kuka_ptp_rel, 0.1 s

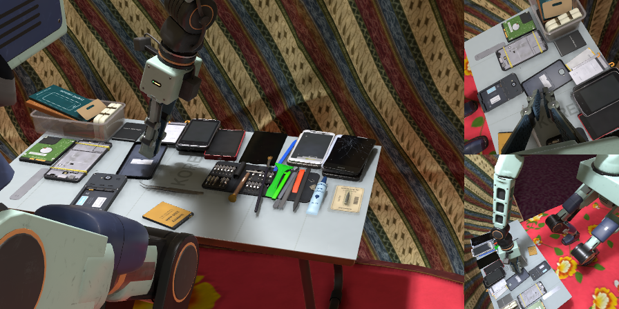R joints 16 86 9 76 26 24 62, 536 13 50, 2 33 -94, 98 -17 -4, 9. Torso joints 165. Camera -516 -461 644, 84 26 -48, 28 -96 -2

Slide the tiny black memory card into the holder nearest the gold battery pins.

PTP_REL {A1 -0.28, A2 -1.07, A3 0.44, A4 3.28, A5 2.00, A6 -3.76, A7 2.02}
GRIP(9.0)
